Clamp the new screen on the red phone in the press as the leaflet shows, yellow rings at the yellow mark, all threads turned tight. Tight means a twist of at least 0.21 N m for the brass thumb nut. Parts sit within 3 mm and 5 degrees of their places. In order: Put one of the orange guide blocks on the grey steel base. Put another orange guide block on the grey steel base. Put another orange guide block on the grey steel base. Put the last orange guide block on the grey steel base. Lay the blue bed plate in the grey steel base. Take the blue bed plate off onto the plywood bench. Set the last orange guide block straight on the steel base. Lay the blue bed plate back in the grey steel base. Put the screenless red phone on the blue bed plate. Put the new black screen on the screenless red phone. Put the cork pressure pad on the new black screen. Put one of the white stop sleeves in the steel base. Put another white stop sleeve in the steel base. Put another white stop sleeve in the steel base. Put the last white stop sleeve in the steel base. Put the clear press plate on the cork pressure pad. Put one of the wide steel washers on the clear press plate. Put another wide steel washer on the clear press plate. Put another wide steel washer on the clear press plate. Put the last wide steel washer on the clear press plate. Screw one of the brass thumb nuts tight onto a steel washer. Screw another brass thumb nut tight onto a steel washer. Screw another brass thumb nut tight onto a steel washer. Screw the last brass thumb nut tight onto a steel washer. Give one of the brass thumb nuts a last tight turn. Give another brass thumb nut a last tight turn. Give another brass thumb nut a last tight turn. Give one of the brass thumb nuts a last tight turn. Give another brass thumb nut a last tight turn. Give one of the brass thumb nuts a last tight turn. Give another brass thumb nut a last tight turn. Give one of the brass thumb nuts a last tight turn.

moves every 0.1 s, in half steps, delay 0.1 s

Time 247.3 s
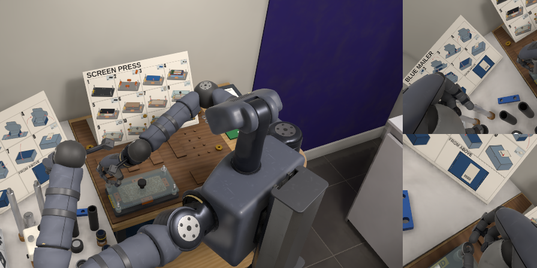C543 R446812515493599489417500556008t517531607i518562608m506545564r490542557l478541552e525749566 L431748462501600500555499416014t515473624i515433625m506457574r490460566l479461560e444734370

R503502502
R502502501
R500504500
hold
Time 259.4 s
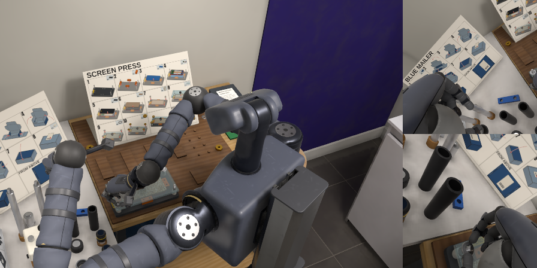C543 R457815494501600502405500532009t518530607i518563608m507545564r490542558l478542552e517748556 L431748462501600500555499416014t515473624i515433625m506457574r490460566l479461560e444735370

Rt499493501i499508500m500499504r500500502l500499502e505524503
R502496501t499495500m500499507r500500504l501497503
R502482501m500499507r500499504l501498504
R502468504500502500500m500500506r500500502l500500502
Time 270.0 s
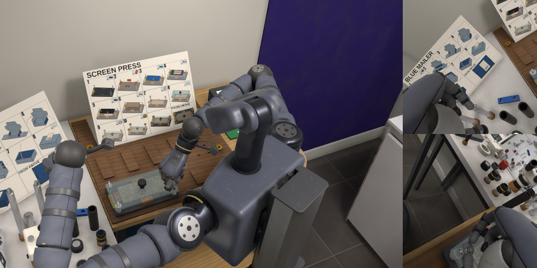C543 R502812516496600502445499417008t517530607i518562608m507545564r490542557l478541552e572744588 L431748462501600500555499416014t515473624i515433625m506457574r490460566l479461560e444734370

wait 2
R500500500
hold
R500502500t499502498i500496498
R500508500t500501499i500499499
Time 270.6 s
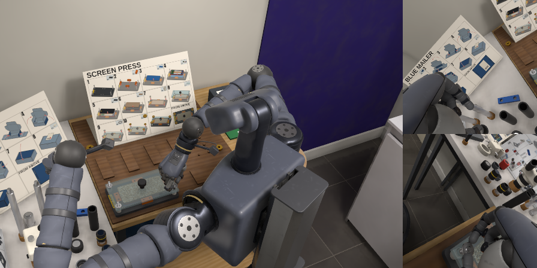C543 R501812516496600502445499417008t517530607i518562608m507545564r490542557l478541552e572744588 L431748462500600500555499416014t515473624i515433625m506457574r490460566l479461560e444734370

R500516500t500499500i500501500
R500516500t500497500i500502500
R500512500t500495501i500504500
R500504500t499493501i499508500m500499503r500499502l500499502
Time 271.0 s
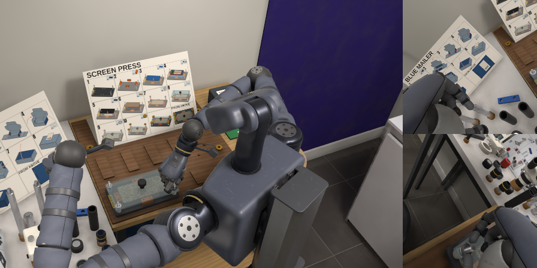C543 R501815516496600502445499417012t517528607i518564608m507545564r490542557l478541552e571746588 L431748462500600500555499416014t515473624i515433625m506457574r490460566l479461560e444734370

R500496500t499496500m500500506l500499504e499488502
R500484500t500498499m500499507r500498506e503484502
R503474502m500500506l500500503
R513472516m500500504r500500504
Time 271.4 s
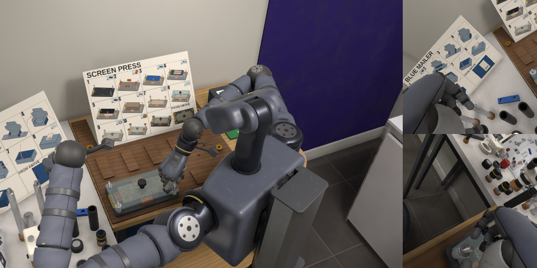C543 R502812516496600502445499417018t517523607i517570608m507544571r490540562l478540556e572743588 L431747462500600500555499416014t515473624i515433625m506457574r490460566l479461560e444734369

R523472534500496500500r500500503l500500502
R533470548498494499500m500500502
R540470556498494499500r500500502l501499503
R540474556499494497500
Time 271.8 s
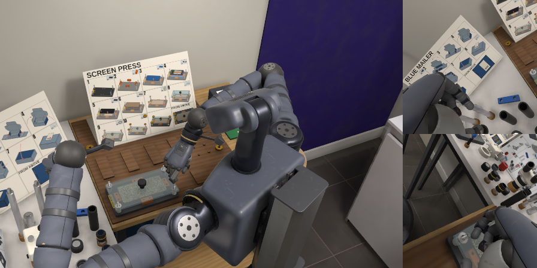C543 R508806525496600501448499415019t517523607i517570608m507544574r490540565l478540558e586741589 L431748462501600500555499416014t515473624i515433625m506457574r490460566l479461560e444734369

R533476548499494497500l501499501
R524482536500494500500
R517488526500496500500
R508494513
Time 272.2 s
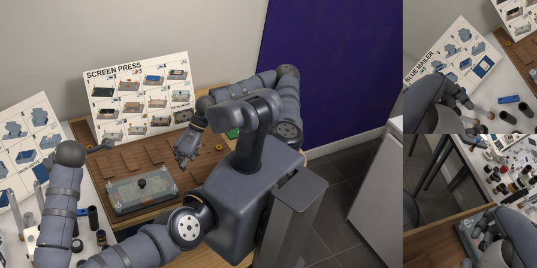C543 R514802534496600501451499413019t517523607i517570608m507544574r490540566l479539559e596741587 L431748462501600500555499416014t515473624i515433625m506457574r490460566l479461560e444734369

hold
hold
hold
Rt500498504i500503505m499500504
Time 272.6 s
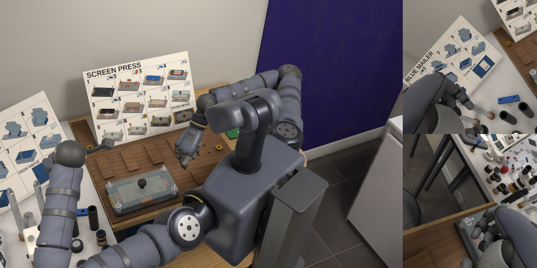C543 R514802534496600501451499413019t517523607i517570608m507544574r490540566l479539559e597741587 L431748462501600500555499416014t515473624i515433625m506457574r490460566l479461560e444734369

Rt501489513i501514514m498505522
Rt502476517i501527516m498528544
Rt498469512i503530510m501551545
Rt498476504i503516503m503553528
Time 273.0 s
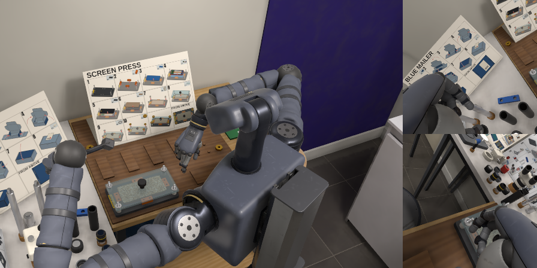C543 R514802534497600501451499413066t518501624i519598625m506566617r490540566l479539559e596741587 L431748462500600500555499416014t515473624i515433625m506457574r490460566l479461560e444734369

Rt497488499i504505500m501534509
Rt499495499i502502500m500519500
Ri503502499
Rt500501500i502500500m500501499
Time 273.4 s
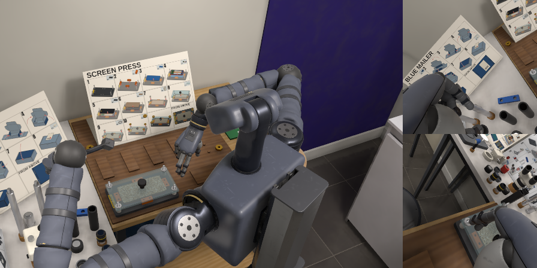C543 R514802534497600501451499413096t515488623i522605625m506605626r490540566l479539559e596741587 L431748462500600500555499416014t515473624i515433625m506457574r490460566l479461560e444734369

R506502506t500511502i502489501m500489500
R514504519t500515501i501490500m500488500
R523506534501498498500t500514500i500491499m500488500e533498493
R533510548501494498500t500511500i500492499m500488500e540502491
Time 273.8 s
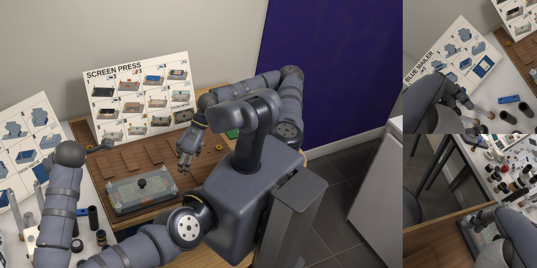C543 R517802538497600501451499413075t515502625i524592626m506593625r490540566l479539559e600741587 L431748462501600500555499416014t515473624i515433625m506457574r490460566l479461560e444734369

R541512561499492497500t500512500i500489500m500488500e548508486
R547516570499490497500t500514500i500488500m500488500e552506484
R551516575499490497500t500512500i500488500m500488500
R551516575499490497500t500501500i500499500m500499500
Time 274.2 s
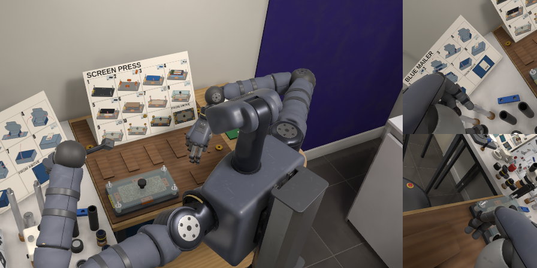C543 R526806553498600500457500409047t515517624i524579625m506578625r490540566l479539559e611743583 L431748462501600500555499416014t515473624i515433625m506457574r490460566l479461560e444734369

R551516575499490497500t500505499i500497500m500497499r500500498l500500498
R551516578501490498500t500502500i500496500m500497500r499500500l500499500
R548516573501490498500i500495500r500500501l500500501
R543514562499492497500i500499500m500499500r500500501l500500501
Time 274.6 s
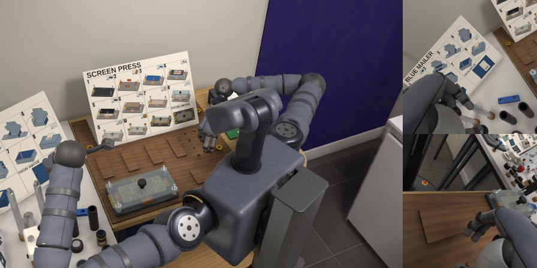C543 R537809569499600500464499407040t515520624i524574625m506574625r490540565l479539559e618744580 L431748462500600500555499416014t515473624i515433625m506457574r490460566l479461560e444734369

R534510549499494497500t500507499i500497499m500497499r500500498l500501499
R524508536501496498500t500501500i500499500m500499500r499500500l501500500
R514504522501496498500r500500501
R506502509501498498500m500501500l500500501
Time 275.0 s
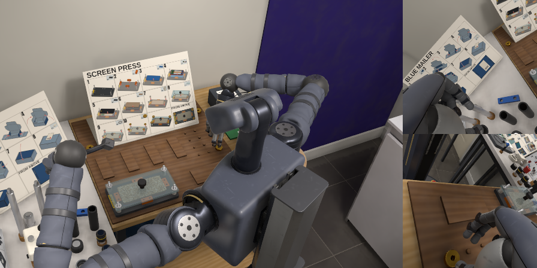C543 R543811577500600500468500405036t515522624i524573625m506573625r490540566l479539559e620745580 L431748462500600500555499416014t515473624i515433625m506457574r490460566l479461560e444734369

Rm500501500
R498500499
hold
hold
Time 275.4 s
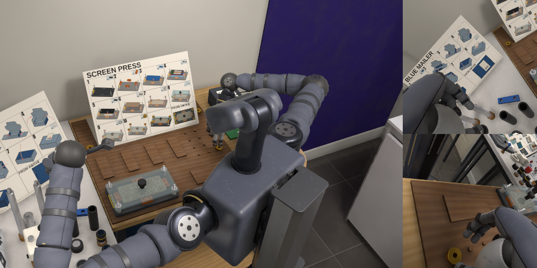C543 R543811577500600500468500405037t515521624i524573625m506573625r490540566l478539560e620745580 L431748462500600500555499416014t515473624i515433625m506457574r490460566l479461560e444734369

R500526500
R500550500
R502548501e491502506
R500530500
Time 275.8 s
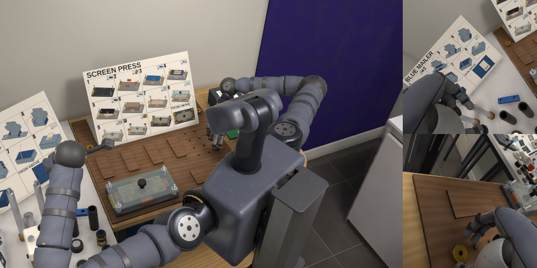C543 R543819577501600500468500405037t515521624i524573625m506573625r490540566l478539560e618746580 L431748462500600500555499416014t515473624i515433625m506457574r490460566l479461560e444734370

R500516500
R500512500
R500506500
hold
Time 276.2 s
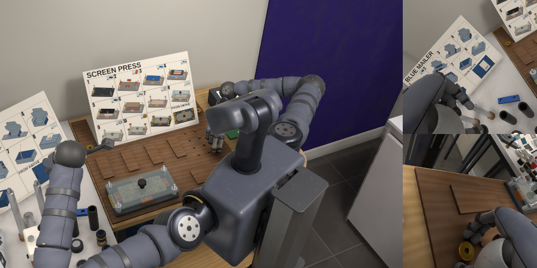C543 R543821577500600500468500405037t515521624i524573625m506573625r490540566l478539560e617746581 L431748462500600500555499416014t515473624i515433625m506457574r490460566l479461560e444734370

hold
R500500500
Rt500504500i500496500m500496500
Rt500505500i500495500m500495500
Ri500495500
Rt500504500i500495500m500495500
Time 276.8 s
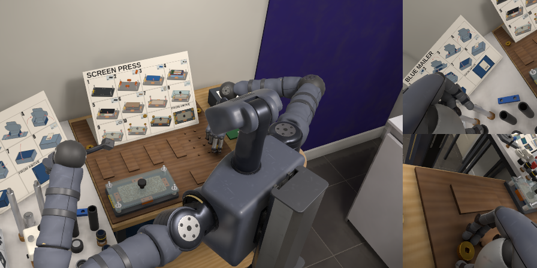C543 R543821577500600500468500405029t515525624i524569625m506569625r490540566l478539560e617746581 L431748462500600500555499416014t515473624i515433625m506457574r490460566l479461560e444734370

Rt500504500i500495500m500495500
Rt500504500i500495500m500495500
Rt499500500i500494500m500495500
Rt500504499i499498499m500499499r500500499
Rt501511497i499496498m500497498r500500497l500500498
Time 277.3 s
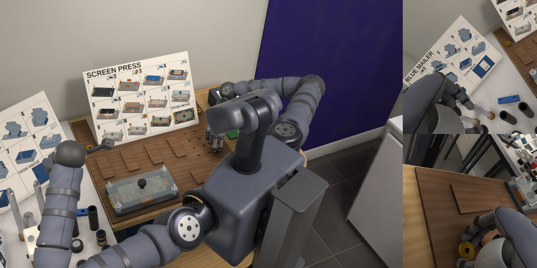C543 R543821577500600500468500405023t515526625i524564626m506564626r490540566l478539560e617746581 L431748462500600500555499416014t515473624i515433625m506457574r490460566l479461560e444734370

Rt502519494i499494497m500495497l501500497
R500498500m500493498r500500497
R500484500i499491498r500500497l501501497
R498468496502496501500t501515496m499492497r500500497
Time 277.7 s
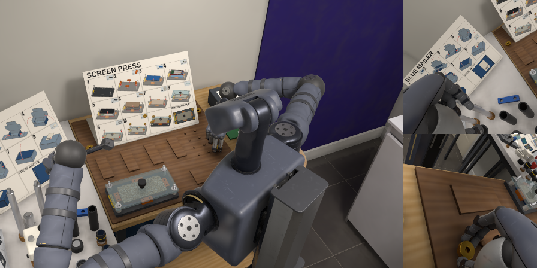C543 R543821577500600500468500405020t516530624i524565625m506565625r490540563l479539557e618746581 L431748462500600500555499416014t515473624i515433625m506457574r490460566l479461560e444734370

R486460478502480501500r500500497l500500498
R471458457500462500500r500500497l500500498
R457466435498448499500
R447476421498440499500r500501497l500501498e410494531
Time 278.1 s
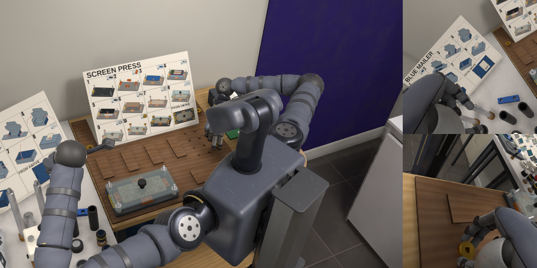C543 R539813571500600501487500401020t516529624i524564625m505564625r490540559l479540554e611745584 L432747462500600500555499416014t515473624i515433625m506457574r490460566l479461560e444734370

R441484415500438500500e396492529
R442486413500438500500e383492523
R442488413500438500500r499501499l500501498e379494515
R442488413500440500500e370496504
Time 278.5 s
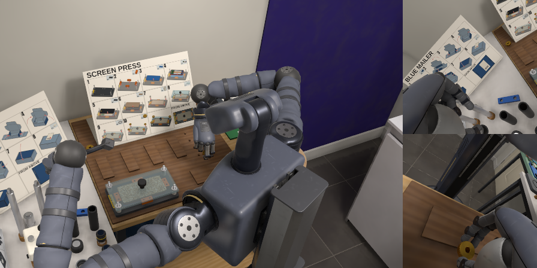C543 R527809553500600500533500406020t516529624i524564625m505564625r490541557l479541552e586743589 L431748462500600499555499416014t515473624i515433625m506457574r490460566l479461560e444734370

R442488413500440500500e367498493
R442488413498440499500r500501499e360498479
R442488413498440499500e361500467
R444486414499440502500e367498454
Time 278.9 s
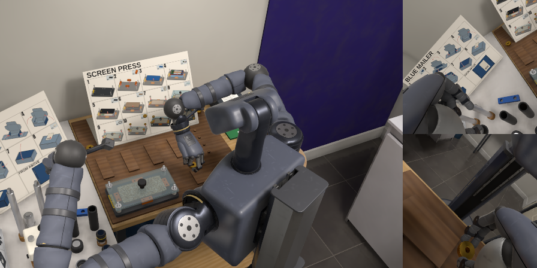C543 R514807534500600500571500430020t516529624i524564625m505564625r490542556l478542551e556742584 L431748462500600499555499416014t515473624i515433625m506457574r490460566l479461560e444734370

R450488423499446502500e385498449
R459492436500456500500e403496447
R471494454500468500500
R480494469499478502500
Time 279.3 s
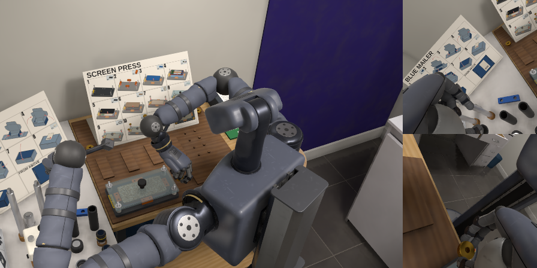C543 R504805518500600500592500461020t516529624i524564625m505564625r490542556l478542551e536742574 L431748462501600500555499416014t515473624i515433625m506457574r490460566l479461560e444734370

R490496486499488502500
R498500496
hold
hold
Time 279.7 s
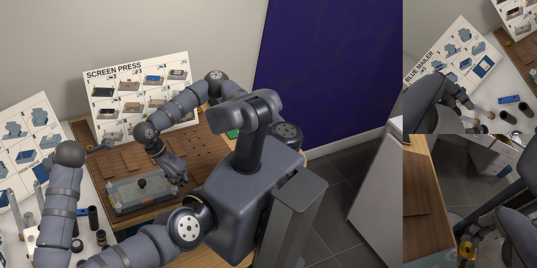C543 R502804516500600500595500468020t516529624i524564625m505564625r490542556l478542551e533742572 L431748462500600500555499416014t515473624i515433625m506457574r490460566l479461560e444734370

R500504500504500498500
R500508500507500497500
R500512500
R500514500
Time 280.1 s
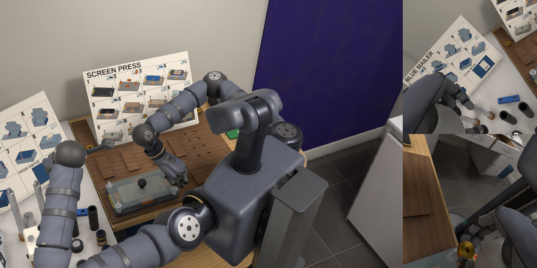C543 R502806516501600503595500468020t516529624i524564625m505564625r490542556l478542551e532743571 L431748462501600500555499416014t515473624i515433625m506457574r490460566l479461560e444734370

R500516500
R502516501
R500512500
R500508500
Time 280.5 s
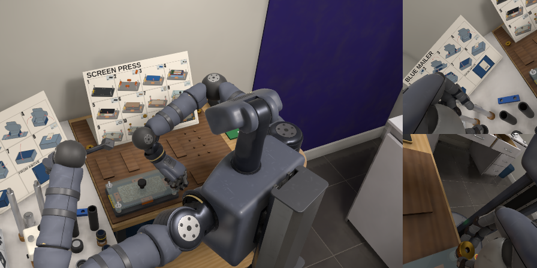C543 R502809516501600503595500468020t516529624i524564625m505564625r490542556l478542551e532745571 L431748462501600500555499416014t515473624i515433625m506457574r490460566l479461560e444734370

hold
hold
hold
R500500500500546500500e529498522
R500500500500594500500
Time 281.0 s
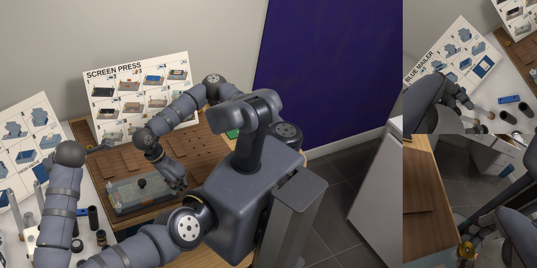C543 R502809516501600503594500465020t516529624i524564625m505564625r490542556l478542551e534745573 L431748462501600500555499416014t515473624i515433625m506457574r490460566l479461560e444734370

R502500501500612500500e582506550
R502500501499612502500e590500548 Le498500503
R502502501499612502500
R500500500499612502500t501516495i498491497m501493498r500501500e597486538
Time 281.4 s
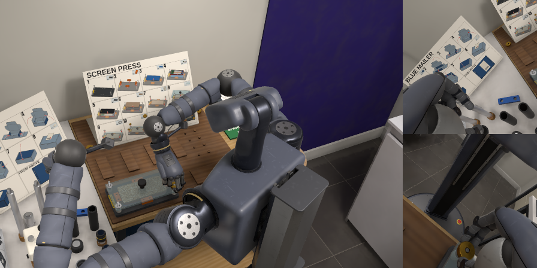C543 R502810516503600502537500407020t515529624i524563625m505564625r490542556l478542551e552745583 L431748462501600499555499416014t515473624i515433625m506457574r490460566l479461560e444735370

R501500503499610502500
R501502503499604502500e574458518
R500500500499568502500
hold
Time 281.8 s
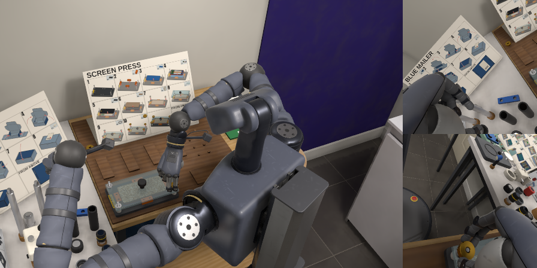C543 R502809516502600499462500407020t514529624i524564625m507565625r490543556l478542551e567738587 L432747462500600500555499416014t515473624i515433625m506457574r490460566l479461560e444734369

R499500502500504500500
R499500502
Rt502513497i498493498m500494498
Rt501505499i499497499m500498499
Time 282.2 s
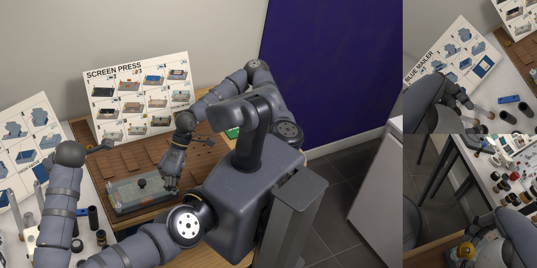C543 R502810516502600499458500409020t514529624i524563625m507564625r490543556l478542551e568738587 L431748462501600500555499416014t515473624i515433625m506457574r490460566l479461560e444734369

Rt500499500i500501500m500501500
Rt500498500i500502500m500502500
Rt500497500i500503500m500503500
Rt500496500i500504500m500504500
hold
Rt500498500i500503500
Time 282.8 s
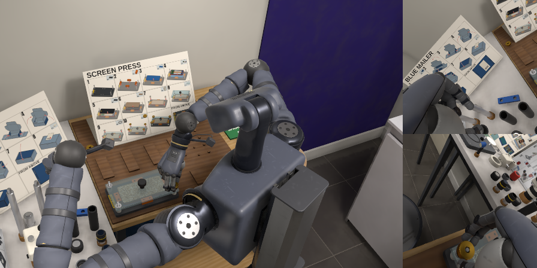C543 R502810516502600499458500409029t514525624i524568625m507569625r490543556l478542551e568738587 L431748462500600500555499416014t515473624i515433625m506457574r490460566l479461560e444734369

R502500497m500501500r500500503l500499501
R507498483502494501500r500498506l501498505
R511494466502486504500t501500500r500499504l500498504
R508496462502482504500t501500500r500498505
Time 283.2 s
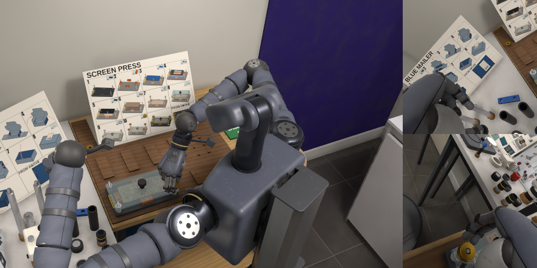C543 R503809514501600500461500408033t514522624i524570625m507570625r490542560l479540554e566737587 L431748462500600500555499416014t515473624i515433625m506457574r490460566l479461560e444734369

R503500466502482501500r500498503l500500502
R496502471500482500500t500507499r500498503
R485502476500482500500t499509499r500500502
R478502486500482500500t496510499l500500502
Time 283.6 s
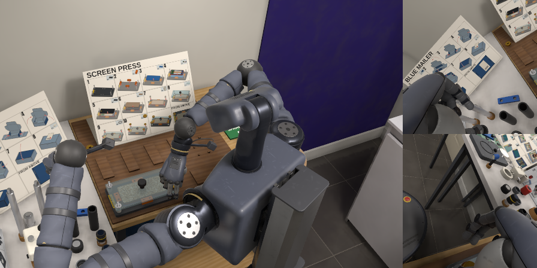C543 R504809507500600501473501404036t519519625i524570625m507570625r490540564l478540556e559738585 L432747462500600500555499416014t515473624i515433625m506457574r490460566l479461560e444734369

R474500495499482502500t494508499
R474500507499482502500t490506499
R477500516500482500500t491500500l501500501
R487500523500482500500t492496501e497504498
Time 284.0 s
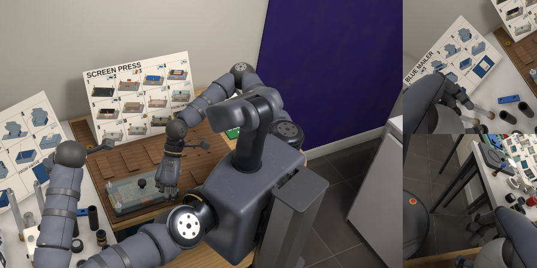C543 R499809507500600501486501401024t516531623i524570625m507570625r490541565l478540558e554741584 L431748462500600500555499416014t515473624i515433625m506457574r490460566l479461560e444734369

R499500526500482500500t496494501e503504502
R509498526500482500500t499493501e511504505
R519498522500484500500t502492501e516504506
R526498515500484500500t504493501e516502506
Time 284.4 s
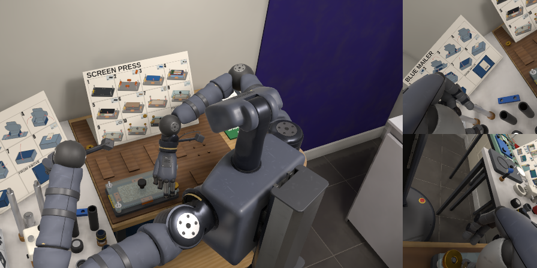C543 R499809512500600501499501400028t508528623i524570625m507570625r490541565l479540558e556742584 L431748462501600500555499416014t515473624i515433625m506457574r490460566l479461560e444734369

R532500507498482499500t507494501e514502504
R534500496500482500500t509498501
R531502487501482498500t509501500
R523504477501482498500t508505500
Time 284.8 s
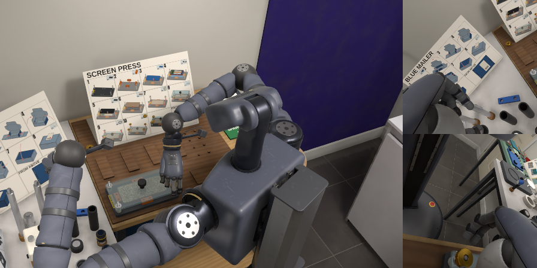C543 R505809513499600501512501401039t512516625i524570625m507570625r490541565l479540558e558742585 L431748463501600500555499416014t515473624i515433625m506457574r490460566l479461560e444734369

R512504472500484500500t504507499
R501502474500484500500t501508499
R492502476498482499500t498507499
R483500482500482500500t496507499
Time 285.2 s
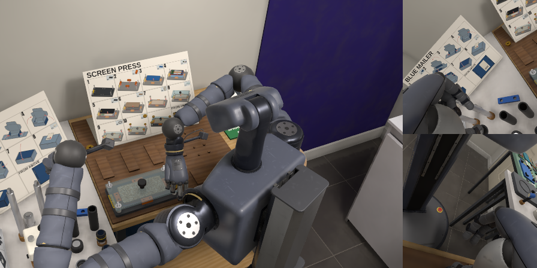C543 R507810508500600501524501403035t522521624i524570625m507570625r490541565l479540558e552743583 L431748463500600500555499416014t515473624i515433625m506457574r490460566l479461560e444734369

R475500491500482500500t493505500
R472500503500482500500t491501500
R475500512500482500500t491497501
R484500523500484500500t492493501
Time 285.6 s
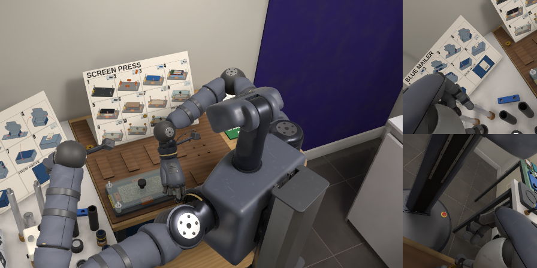C543 R503809506500600501537500407023t517532623i524570625m507570625r490541565l479540558e546744580 L431748462500600500555499416014t515473624i515433625m506457574r490460566l479461560e444734369

R493498529500484500500t495490502e497494498
R503498531500482500500t499488502 Le500502500
R512500529500482500500t502487502e508494506
R522502524500484500500t506489502
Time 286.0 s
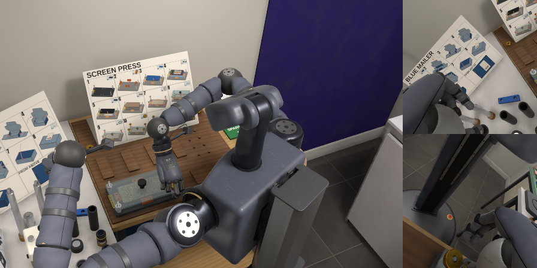C543 R502809511500600500549500413029t506526623i524570625m507570625r490541565l479540558e546744580 L431748462501600500555499416014t515473624i515433625m506457574r490460566l479461560e444734369

R529500517500484500500t509494502
R531502504500482500500t508499501
R529502493501482498500t506503500
R521502483501484498500t504506499
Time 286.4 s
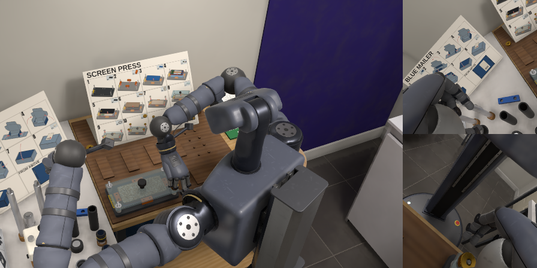C543 R508809514500600500560500420040t515515625i524570625m507570625r490541565l479540558e548744581 L431747463500600499554499416014t515473624i515433625m506457574r490460566l479461560e444734370

R514504478500484500500t502508499
R504502476500482500500t499508499
R495500475500482500500t496508499
R485500480500482500500t493507499
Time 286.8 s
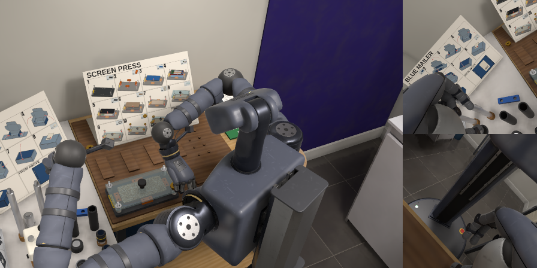C543 R510810510500600500569500428034t524521625i524570625m507570625r490541565l479540558e543745579 L432748463500600499554499416014t515473624i515433625m506457574r490460566l479461560e444734370

R476500486500482500500t491503499
R471500497500482500500t490499500e469492482
R472498510500482500500t491495501
R478498522500482500500t494492502
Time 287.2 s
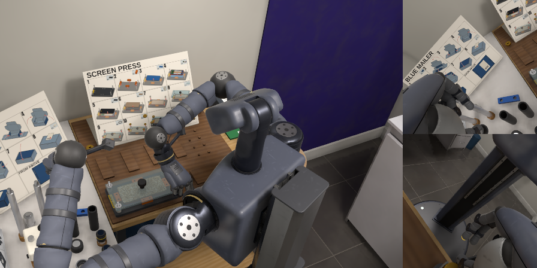C543 R506809508501600500578500438023t515532622i524570625m507570625r490541565l479540558e537744575 L431747462500600500555499416014t515473624i515433625m506457574r490460566l479461560e444734369

R486500529500484500500t497489502
R495500533502484501500t501489502
R504500534502484501500t504489502
R517500528500482500500t508493501
